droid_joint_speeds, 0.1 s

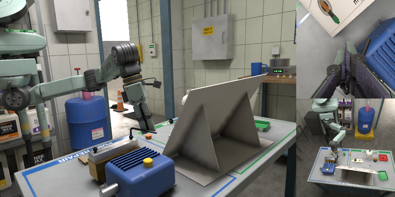R joints -46 98 76 72 95 93 -60, 887 109 132, 27 3 -96, 54 -83 13, 0. Torso joints 588. Base. Camera 1293 -399 361, -60 77 -20, 79 60 -6

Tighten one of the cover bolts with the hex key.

[0.19, -0.09, -0.12, 0.36, 0.14, 0.17, -0.51, 1.00, 0.005, 0.000, 0.000, 0.00]
